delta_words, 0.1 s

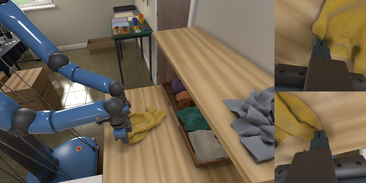R -103 616 383, 7 100 0, 0 0 -100, 2. L -118 653 541, 6 100 3, 47 0 -88, 2. Base. Camera 668, -5 65 76, 100 8 0

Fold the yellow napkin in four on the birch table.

R up 1 open 2 L right 0 tipaway 0 close 2 B500500500
